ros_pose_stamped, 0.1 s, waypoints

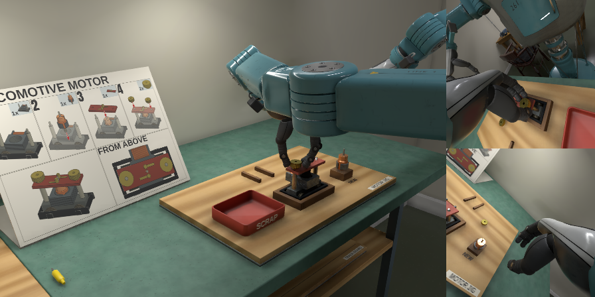R 468 -212 171, 0 0 -100, 99 -15 0, 41, tips 15 19 124, 24 75 125, 7 75 125. L 517 46 115, -1 -1 -100, 71 70 -1, 24, tips 15 -27 125, 24 -64 125, 6 -66 125. Base. Camera 114 822 472, 57 -74 -36, -79 -61 1
right_pose: {position: {x: 0.4675, y: -0.2123, z: 0.1710}, orientation: {x: 0.758, y: 0.652, z: 0.000, w: 0.001}}
right_gripper: {position: 0.0413}
right_thumb: {thumb_x: 0.0149, thumb_y: 0.0185, thumb_z: 0.1239}
right_index: {index_x: 0.0243, index_y: 0.0748, index_z: 0.1254}
right_middle: {middle_x: 0.0068, middle_y: 0.0748, middle_z: 0.1253}
left_pose: {position: {x: 0.5166, y: 0.0457, z: 0.1150}, orientation: {x: -0.386, y: -0.923, z: 0.005, w: 0.002}}
left_gripper: {position: 0.0235}
left_thumb: {thumb_x: 0.0154, thumb_y: -0.0267, thumb_z: 0.1246}
left_index: {index_x: 0.0241, index_y: -0.0643, index_z: 0.1254}
left_middle: {middle_x: 0.0065, middle_y: -0.0662, middle_z: 0.1249}
base: {forward: 0.0000, left: 0.0000, turn_left: 0.000}

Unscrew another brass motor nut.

right_pose: {position: {x: 0.4675, y: -0.2120, z: 0.1715}, orientation: {x: 0.761, y: 0.649, z: 0.001, w: 0.001}}
right_gripper: {position: 0.0410}
right_thumb: {thumb_x: 0.0150, thumb_y: 0.0183, thumb_z: 0.1239}
right_index: {index_x: 0.0243, index_y: 0.0749, index_z: 0.1253}
left_pose: {position: {x: 0.5166, y: 0.0458, z: 0.1141}, orientation: {x: -0.358, y: -0.934, z: 0.002, w: 0.002}}
left_gripper: {position: 0.0041}
left_thumb: {thumb_x: 0.0163, thumb_y: -0.0412, thumb_z: 0.1206}
left_index: {index_x: 0.0228, index_y: -0.0569, index_z: 0.1234}
left_middle: {middle_x: 0.0065, middle_y: -0.0596, middle_z: 0.1229}
base: {forward: -0.0001, left: 0.0000, turn_left: 0.000}
